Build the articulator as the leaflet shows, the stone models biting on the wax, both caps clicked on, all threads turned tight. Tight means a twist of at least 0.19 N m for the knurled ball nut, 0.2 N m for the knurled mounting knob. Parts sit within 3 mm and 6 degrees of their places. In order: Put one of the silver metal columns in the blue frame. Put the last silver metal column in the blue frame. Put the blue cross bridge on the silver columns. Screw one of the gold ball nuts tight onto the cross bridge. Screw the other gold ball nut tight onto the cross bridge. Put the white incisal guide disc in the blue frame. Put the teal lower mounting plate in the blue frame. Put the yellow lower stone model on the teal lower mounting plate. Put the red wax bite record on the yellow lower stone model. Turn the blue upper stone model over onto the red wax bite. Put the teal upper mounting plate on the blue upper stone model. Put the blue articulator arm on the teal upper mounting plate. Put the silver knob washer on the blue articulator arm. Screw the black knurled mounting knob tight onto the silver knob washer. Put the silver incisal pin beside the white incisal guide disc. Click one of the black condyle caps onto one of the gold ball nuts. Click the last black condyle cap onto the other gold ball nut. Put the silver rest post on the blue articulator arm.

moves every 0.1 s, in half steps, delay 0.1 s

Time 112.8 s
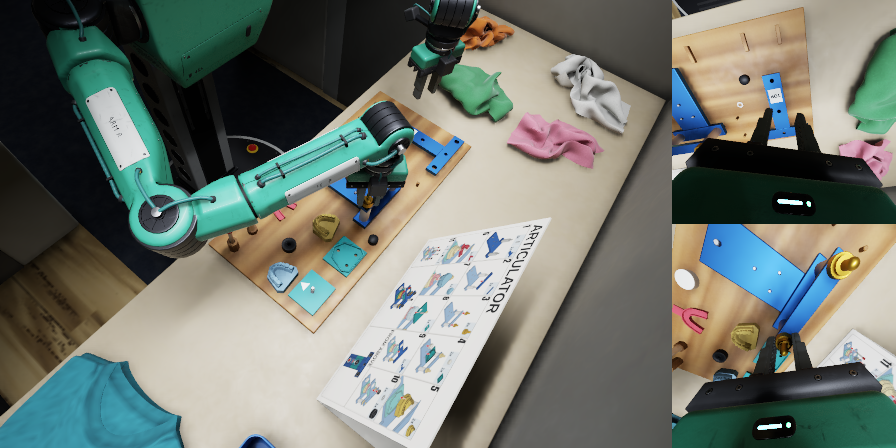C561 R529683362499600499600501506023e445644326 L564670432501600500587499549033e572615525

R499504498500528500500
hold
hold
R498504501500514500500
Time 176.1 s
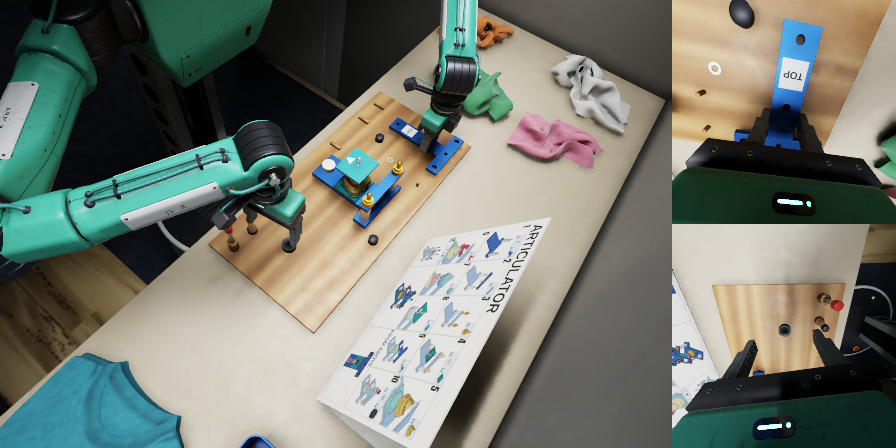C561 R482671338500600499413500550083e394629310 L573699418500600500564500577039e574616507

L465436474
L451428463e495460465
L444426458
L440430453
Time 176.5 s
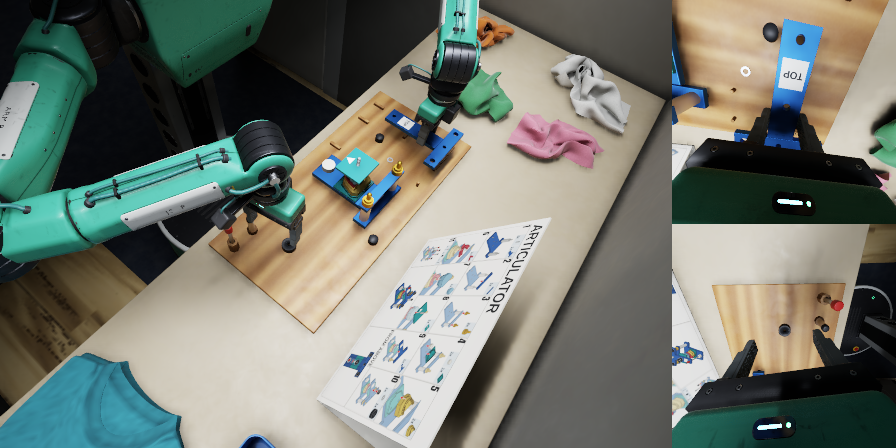C561 R482671338500600499413500550083e394629310 L567686413500600500564500577039e574610504

L437434453
L435444450
L430454447e483470433
L424470441e480474423
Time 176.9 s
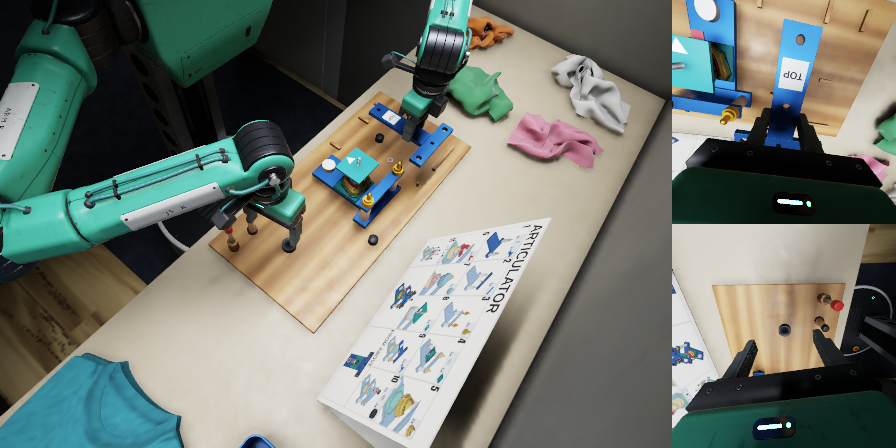C561 R482671338500600499413500550083e394629310 L554672403500600500564500577039e572603493

L420484439e477484420
L423492442e476492421
L430494447499500498500e475492430
L443498456e478496443
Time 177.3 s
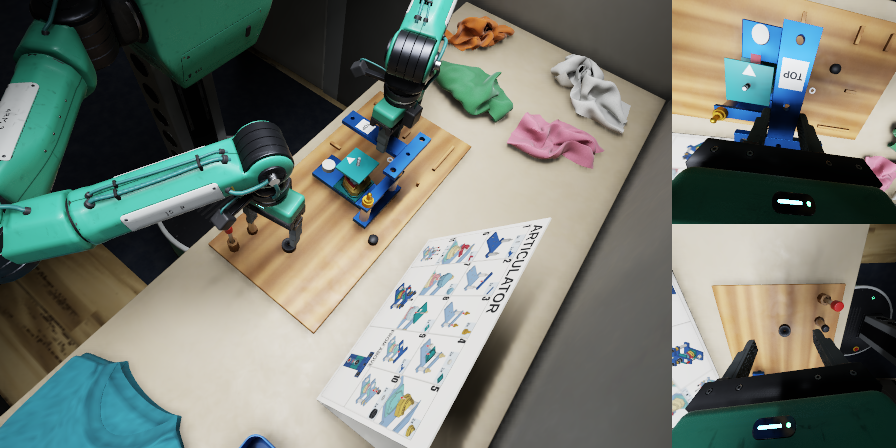C561 R482671337500600499413500550083e394629310 L537668390500600500564499577039e567599477

L460504468e484502459
L478510480e490506472
L489512491e494506484
L496508498
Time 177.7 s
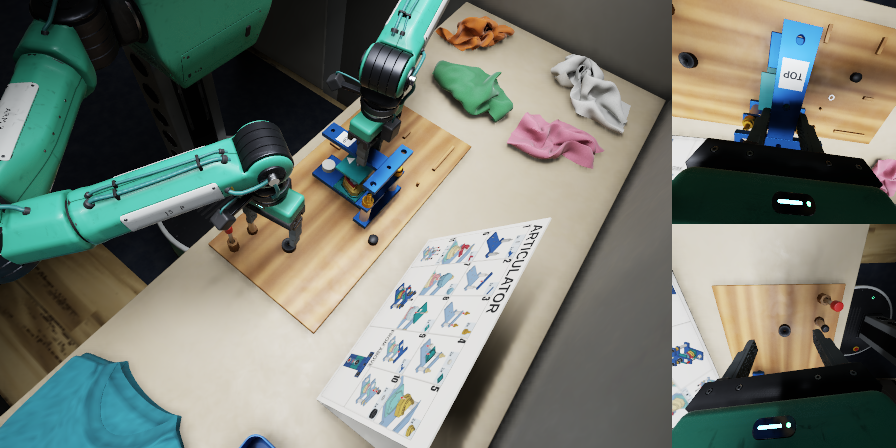C561 R482671337500600499413500550083e394629310 L528669382501600500564499577039e563599467

hold
hold
L500500503
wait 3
L501500504
hold
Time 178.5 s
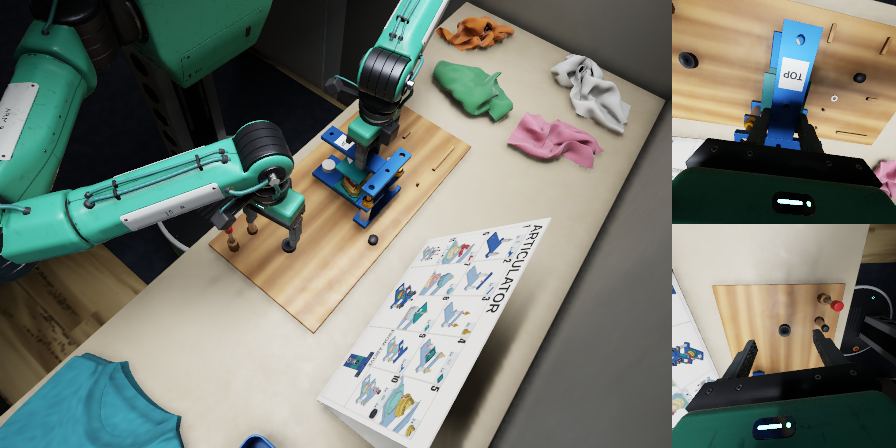C561 R482671337500600499413500550083e394629310 L528670381501600500564499577039e563599466

hold
hold
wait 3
L496504498
L496508495
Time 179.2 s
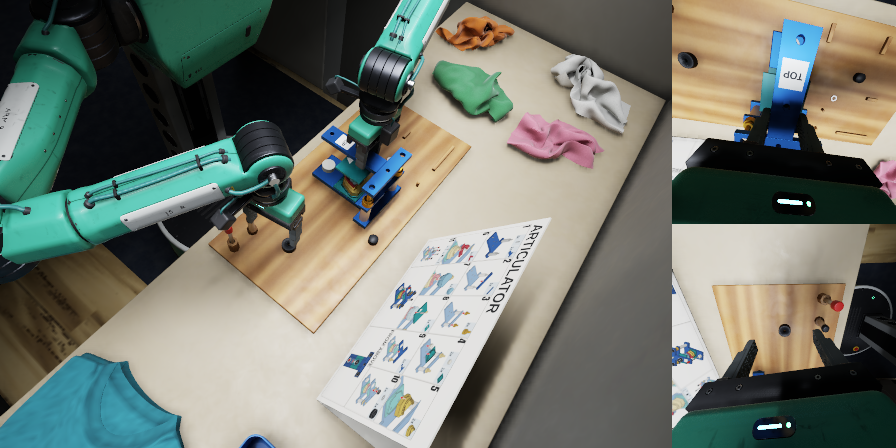C561 R482671337500600499413500550083e394629310 L528670381501600500564499577039e563599466

L497510497
L498510501498502501500
L500506503
L500502503500500500500
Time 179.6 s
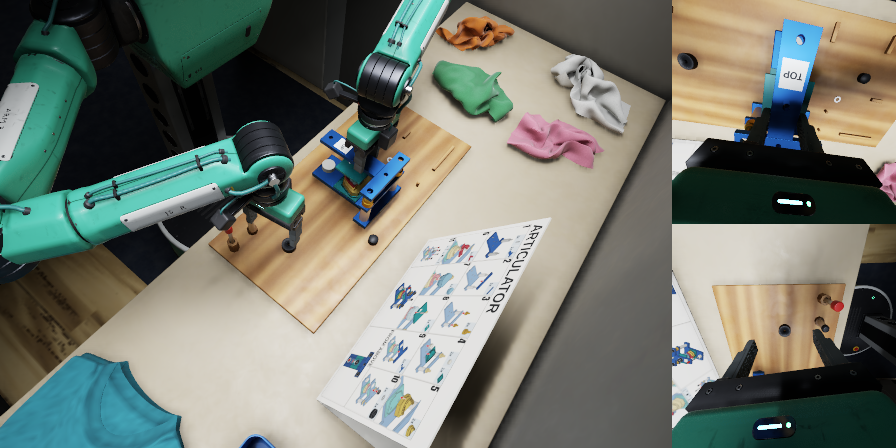C561 R482671337500600499413500550083e394629310 L527672380500600500564500577039e563601465

hold
hold
L500502503
L500506503
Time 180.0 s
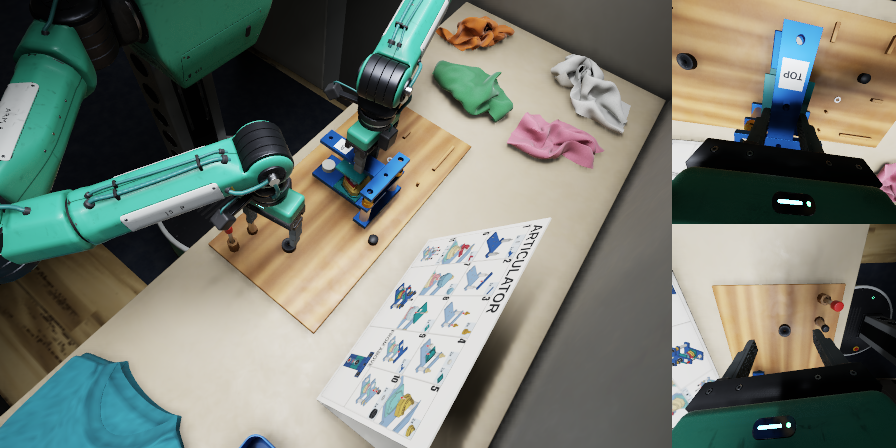C561 R482671337500600499413500550083e394629310 L527672380501600500564500577039e563601465

L500512503
L500514503
L498514501
L498514501
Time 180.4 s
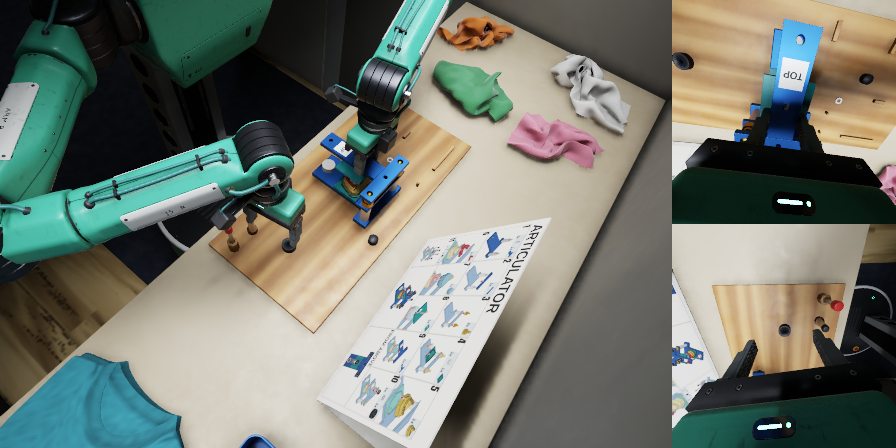C561 R482671337500600499413500550083e394629310 L528675380501600500564500577039e563602465

L498512501
L498510501
hold
L500502503
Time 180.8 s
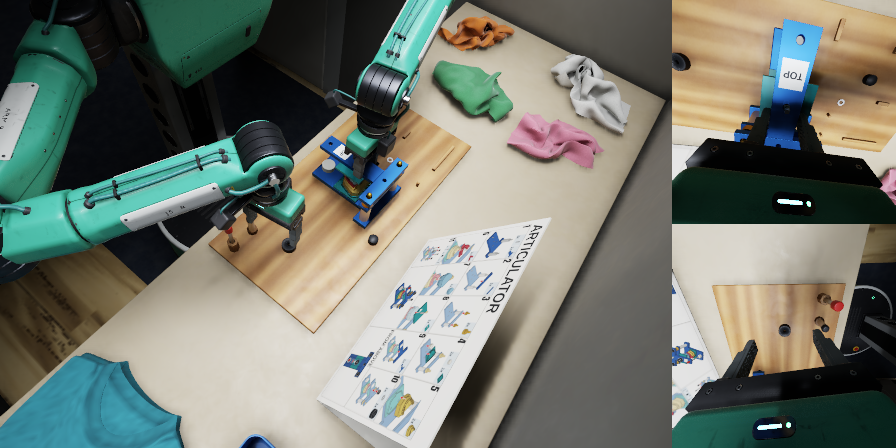C561 R482671337500600499413500550083e394629310 L528677380500600500564500577039e563604464

hold
hold
L500504503500500500510
hold
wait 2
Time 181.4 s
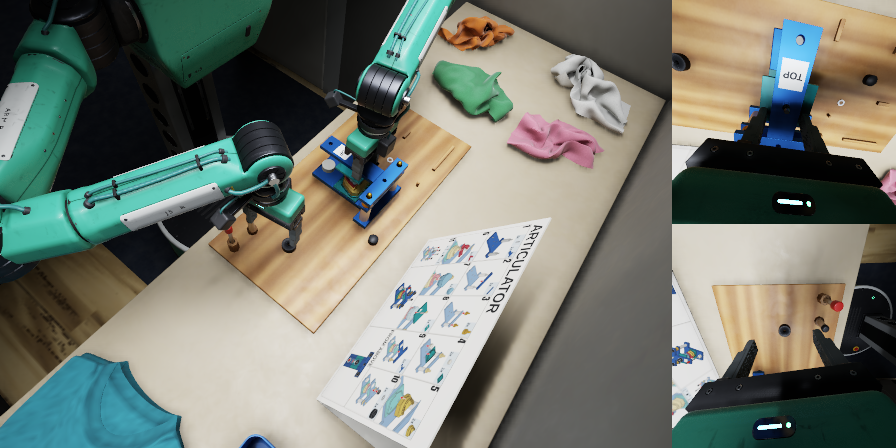C561 R482671337500600499413500550083e394629310 L528677380500600500564500577049e563604464

hold
hold
L500484503
L502468506
L515456524e505474525
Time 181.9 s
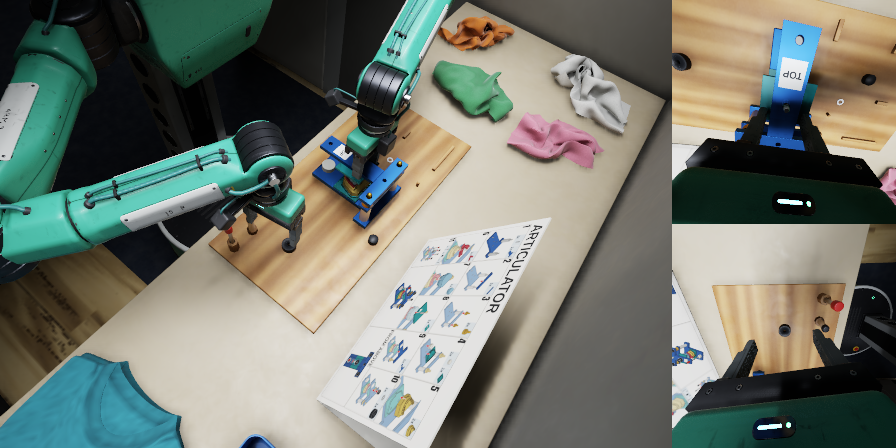C561 R482671337500600499413500550083e394629310 L528676380500600500564500577049e563604464

L530458545e514474548
L547490565e525490570
L556532576500500500483
L556562573
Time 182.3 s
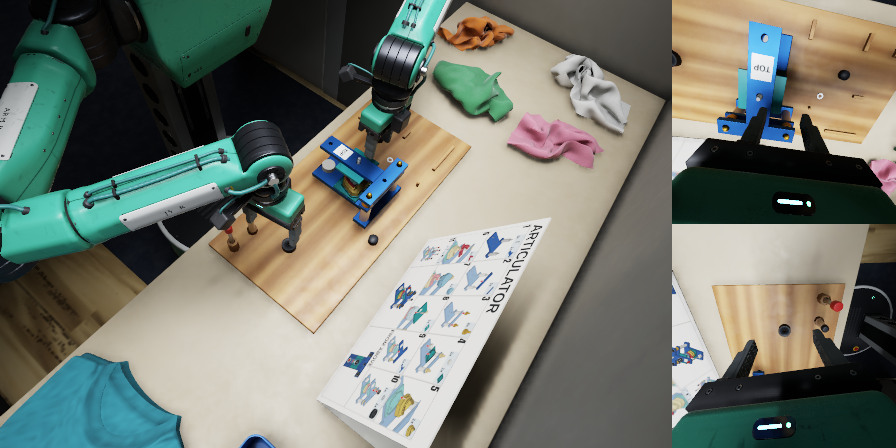C561 R482671337500600499413500550083e394629310 L535671391500600500564500577048e566599475

L548574564
L540572555
L531562547e511524538
L523544533500498500500e506514526
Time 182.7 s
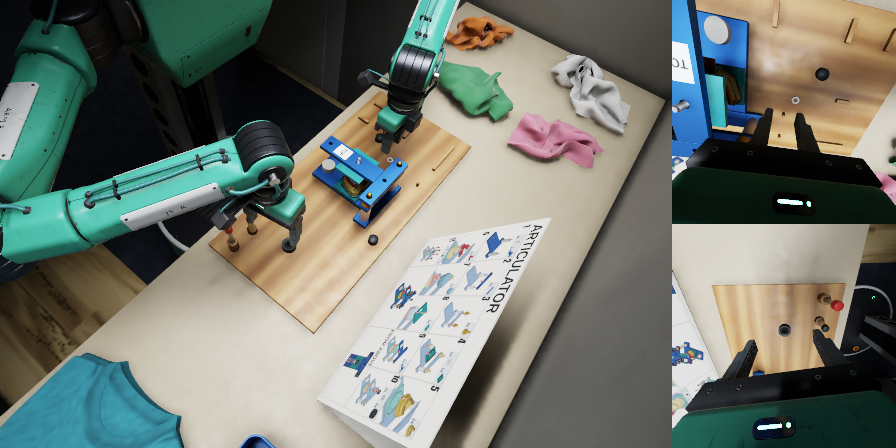C561 R482671337500600499413500550083e394629310 L545683402500600500564500577032e572607489

L512526521e503510513
L505512509e502508506
hold
hold
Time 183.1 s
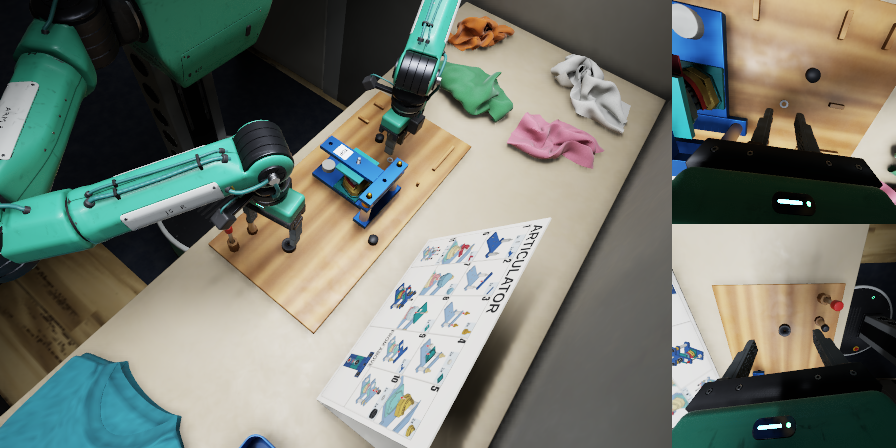C561 R482671338500600499413500550083e394629310 L548690407500600500563500577032e573610493

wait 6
L498500501
hold
hold
hold
L498516501
L500534500
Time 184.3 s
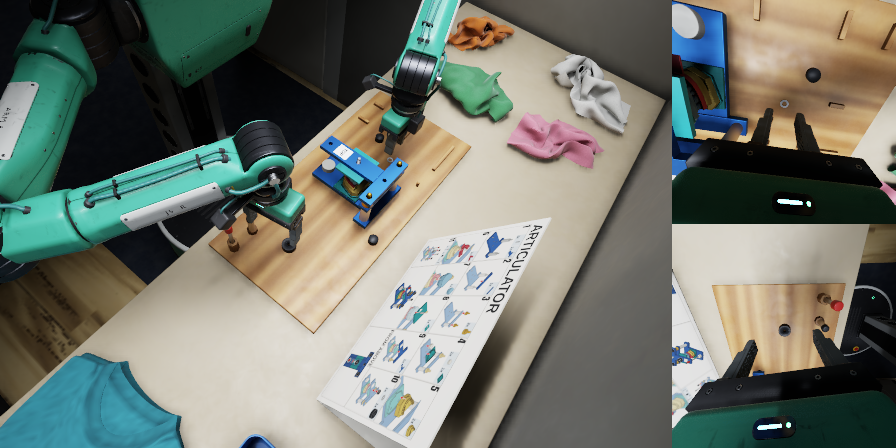C561 R482671338500600499413500550083e394629310 L548690407500600500563500577032e573610493

L501546502
L500550503
L500542503
L500530503
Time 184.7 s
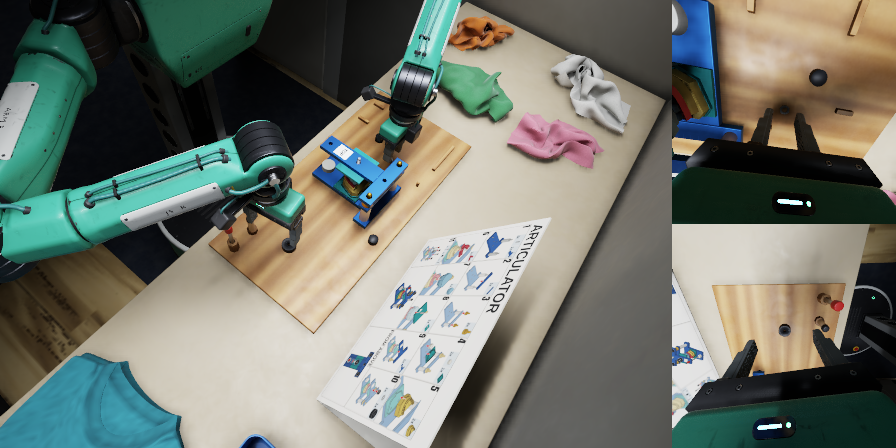C561 R482671337500600499413500550083e394629310 L548698407500600500563500577032e573614492

L498514501499500498500
L498506501
hold
L500502503500500500468
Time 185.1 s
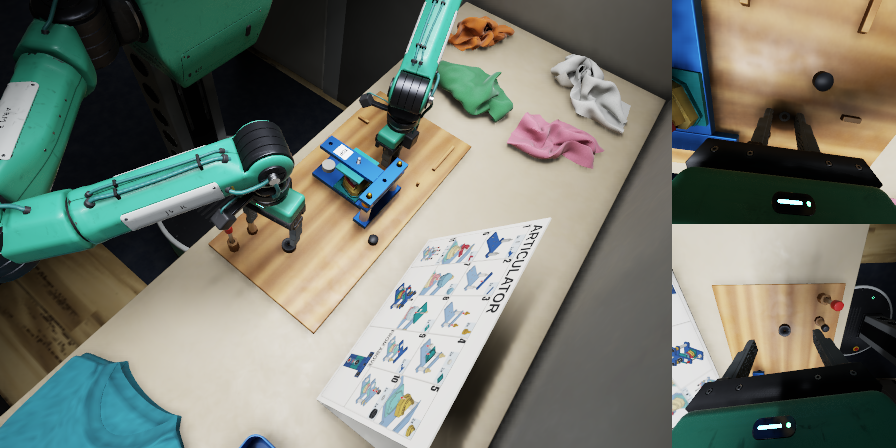C561 R482671338500600499413500550083e394629310 L548702407501600500564500577032e573616491

hold
L498500501
hold
hold
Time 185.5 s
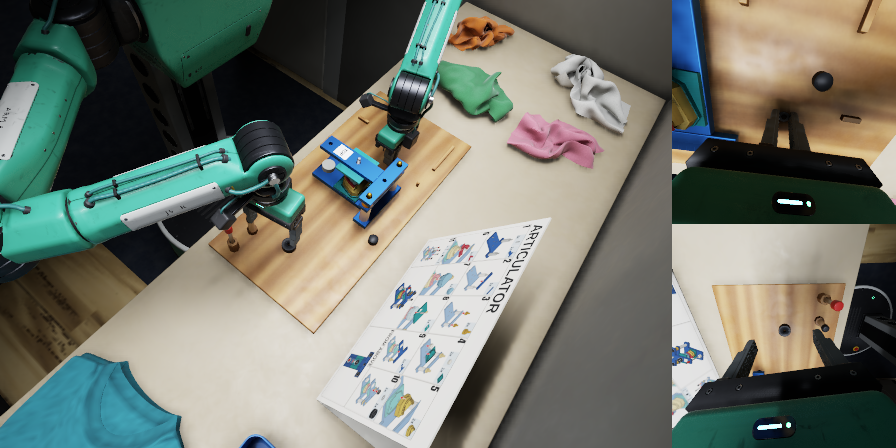C561 R482671338500600499413500550083e394629310 L548702407501600500564500577014e573617491

hold
L498488501
L496472498e497478497
L484450487
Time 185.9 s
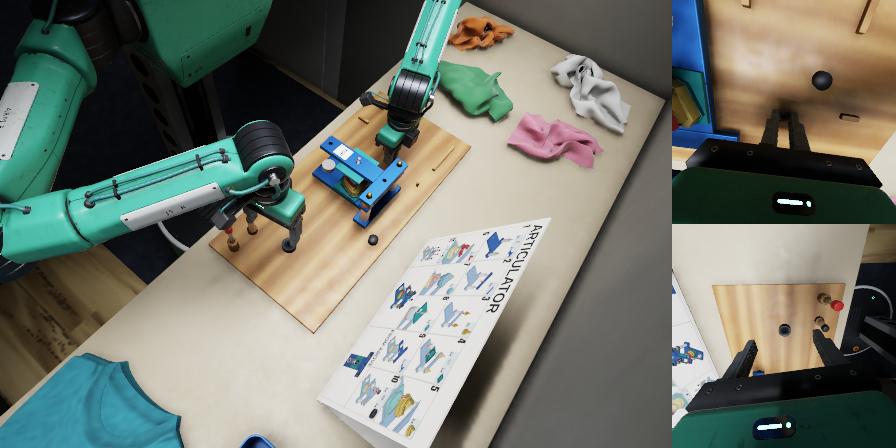C561 R482671337500600499413500550083e394629310 L548700407501600500564500577014e573616491

L472434476
L462424467
L454422460
L451424457e482456453
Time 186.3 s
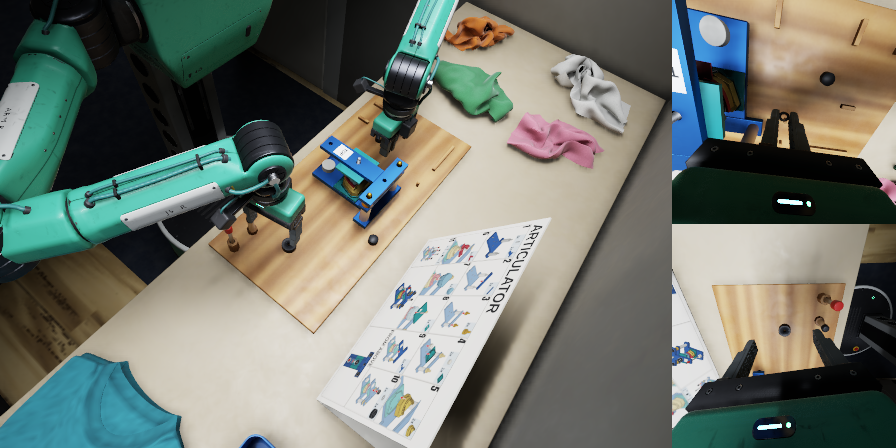C561 R482671338500600499413500550083e394629310 L542686401501600500564500577014e572609487

L450428456
L446434454
L445450452
L451472457
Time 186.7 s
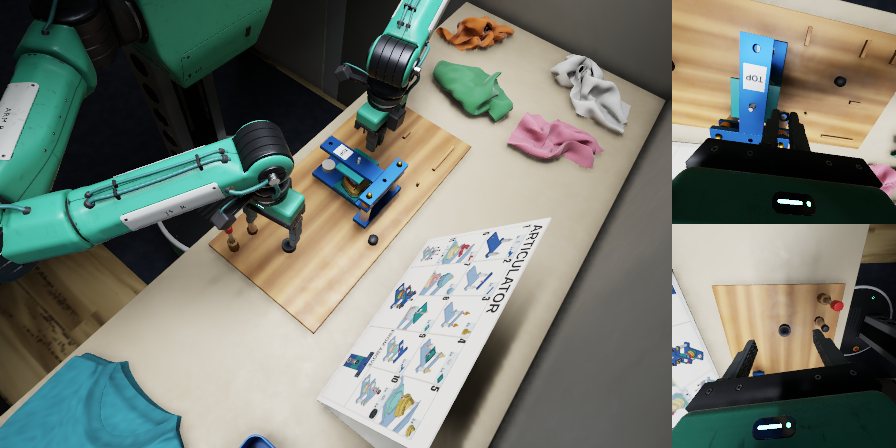C561 R482671337500600499413500550083e394629310 L531671391501600500564500577014e567600477

L465492467
L479506478e487500469
L489514491e493500482
L497512497
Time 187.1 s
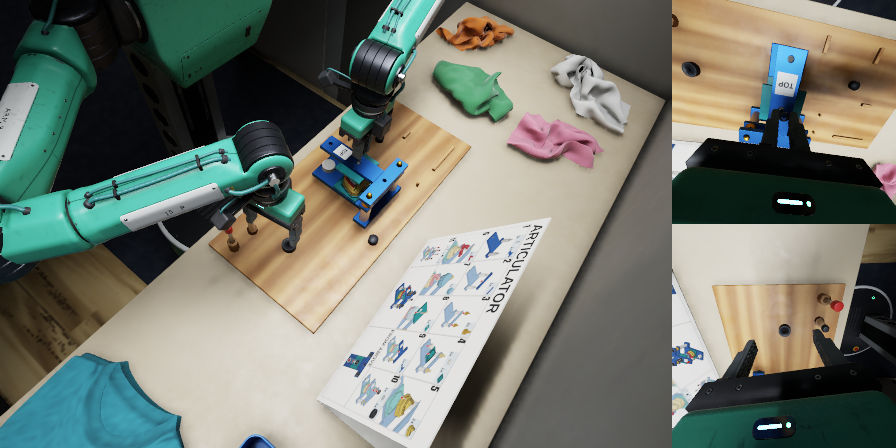C561 R482671337500600499413500550083e394629310 L524669384501600500564499577014e563599467

hold
L500502503
hold
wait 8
L501508502
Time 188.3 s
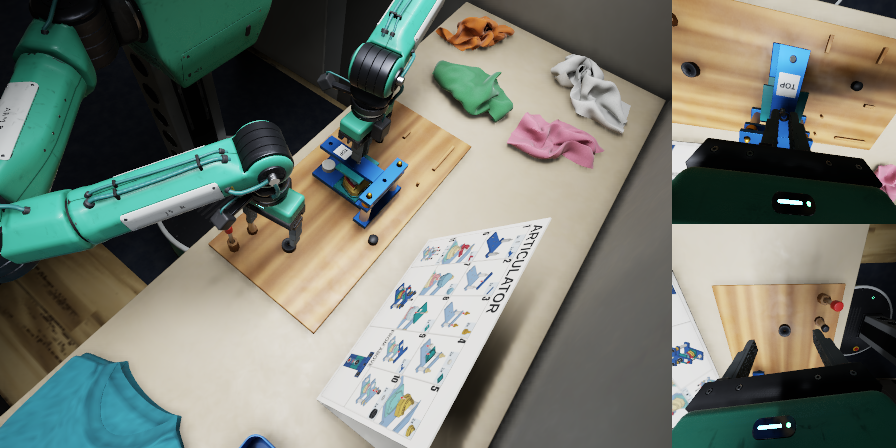C561 R482671337500600499413500550083e394629310 L524670384501600500564500577014e563599467

L500514500
L500516500
L500514500
hold
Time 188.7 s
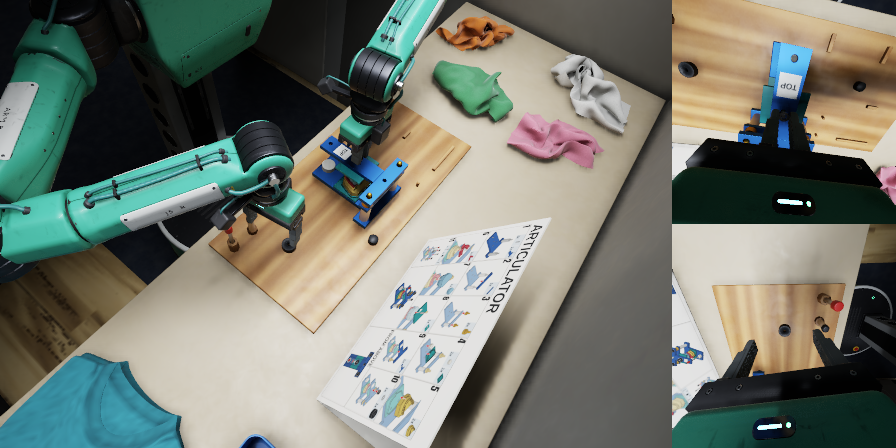C561 R482671337500600499413500550083e394629310 L524673383501600500564500577014e563600466

hold
hold
L500504503
L500508503
L500510503
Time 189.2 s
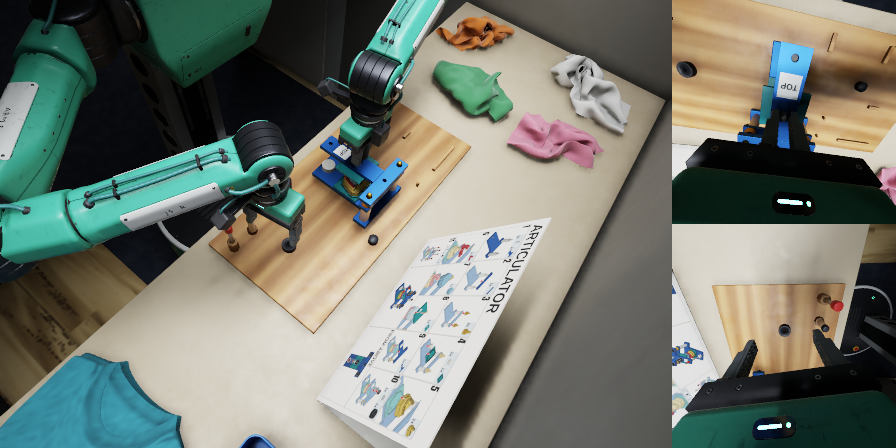C561 R482671337500600499413500550083e394629310 L524673383501600500564500577014e563601466

L500510503
hold
hold
hold
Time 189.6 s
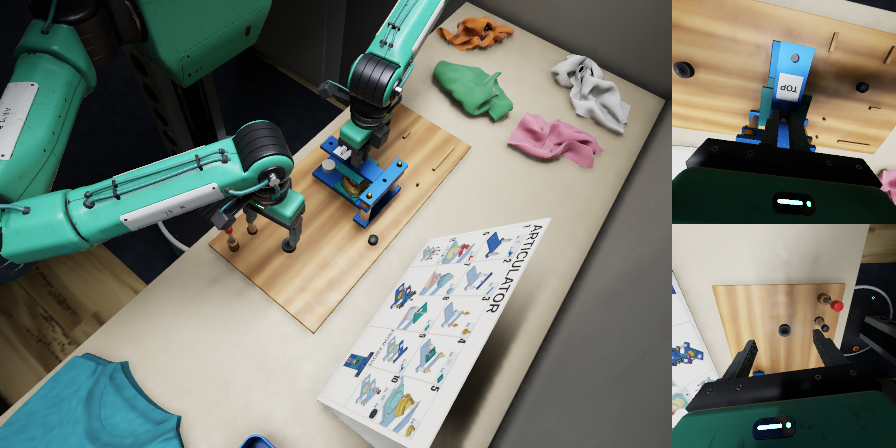C561 R482671337500600499413500550083e394629310 L524675383501600500564500577014e564602466

L500502503500500500510
hold
hold
L498500501
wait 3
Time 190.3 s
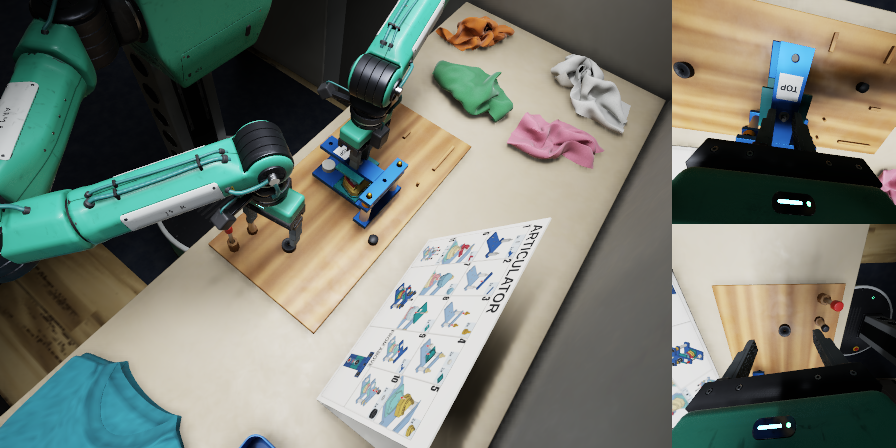C561 R482671337500600499413500550083e394629310 L524675383501600500564500577024e564602466

R504512507500496500465 L500488503
R507528512500492500500 L501474504498504501500
R514550520498484501500 L505466509490518506500
R520568527498478501500 L510470515478534511500
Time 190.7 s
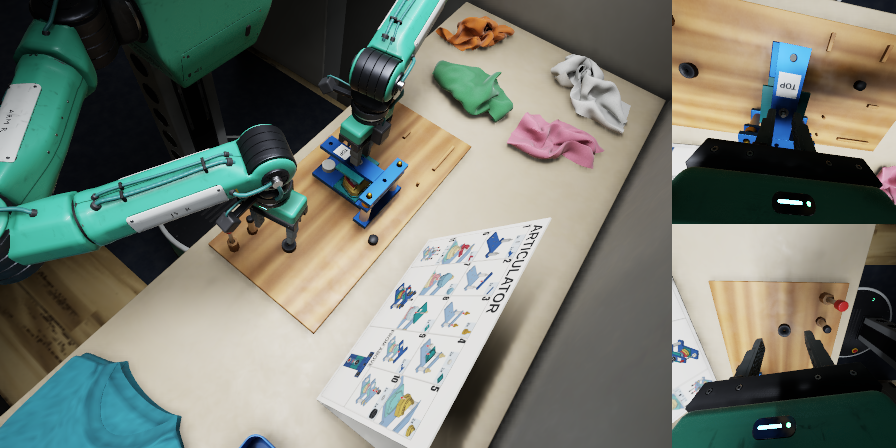C561 R483675339500600499411500546049e395630310 L524671384500600499566501575024e564601466

R522570529500478500500 L518486522469548516500e535530583
R518562524500482500500 L519502526462558516540e537546597
R513542518500488500500 L519506526456560513540
R506526513500492500500 L519504526454558510540
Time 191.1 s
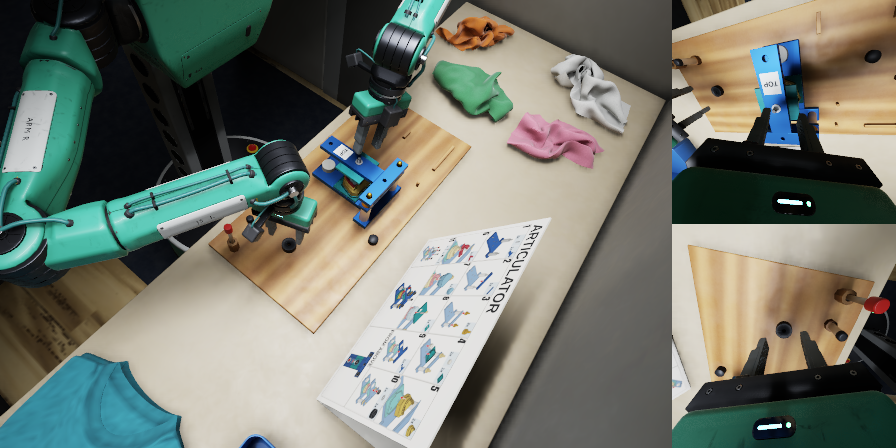C561 R487689344499600499405499533048e400636311 L528669388485596477587524543050e571606483

R502512506 L519502526451558507521
R500506503 L519502526450558505500
L519502526447556502500
L517504527445552499500
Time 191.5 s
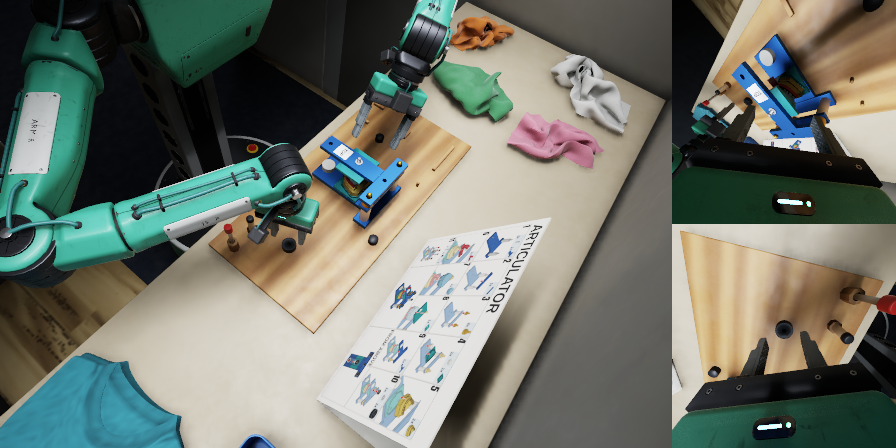C561 R488691345499600499405499530048e402638311 L532669393465582455593535492082e575621505

L517508527441546495500
R498500501 L519510526438542492500e483564577
L518510524441536489500
L514510517448530491500
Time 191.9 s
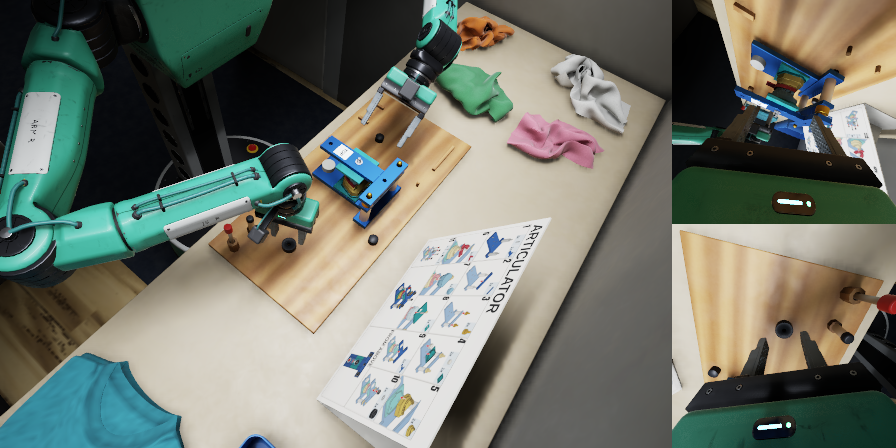C561 R488691345499600499405499530048e402638311 L536670398452564440586521453082e572636524

L496518498464520494500
L481524480478512495500
L477520475490506498500
L482516484
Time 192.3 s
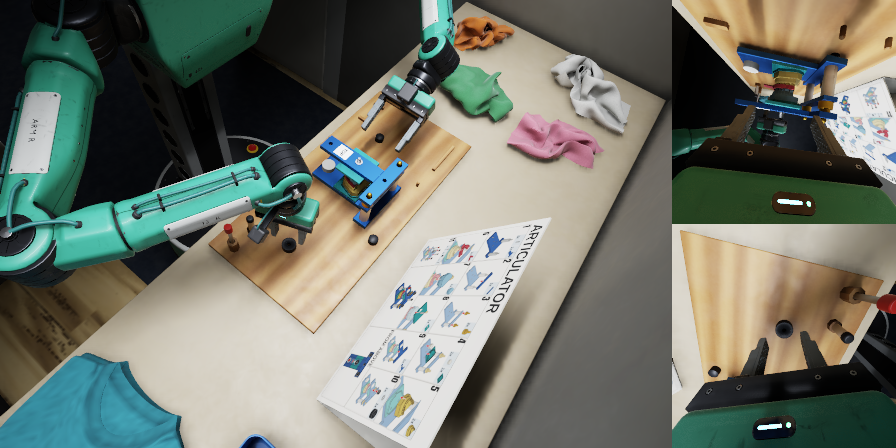C561 R488691345499600499405499530048e402638311 L536674397444547432577500436082e569647529

L489508493
hold
hold
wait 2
L498502501
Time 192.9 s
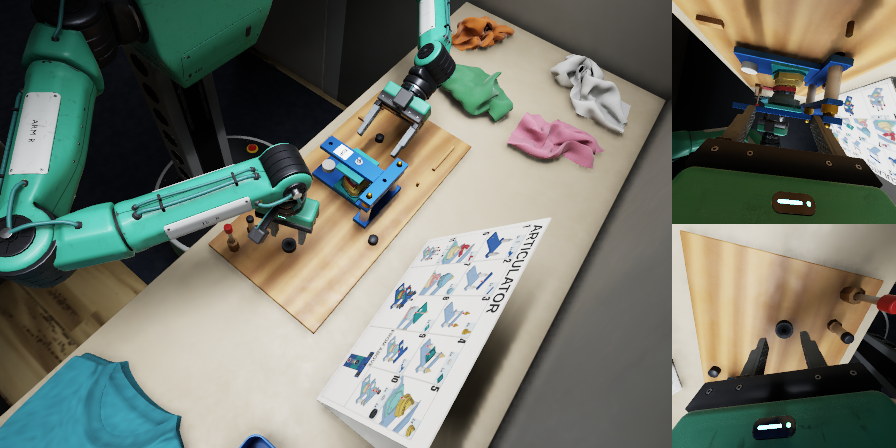C561 R488691345499600499405499530048e402638311 L534675395444547432577500436082e569649526

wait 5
R500502503
hold
hold
hold
R498514501 L491506492499500498500
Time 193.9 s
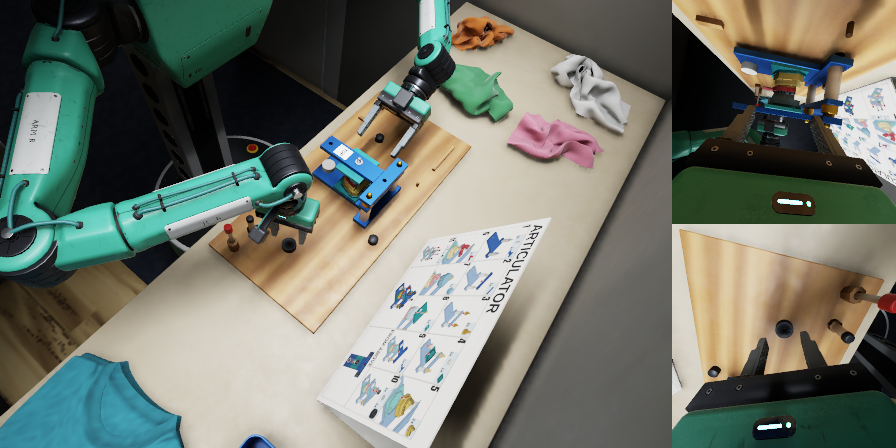C561 R488691345499600499405499530048e402638311 L534675395444547432577500436082e569649526

R498530501500500497500 L483510483
R498542501 L479514478497498500500
R498546501 L482514478
R497540503502498499500 L483514483e502502477
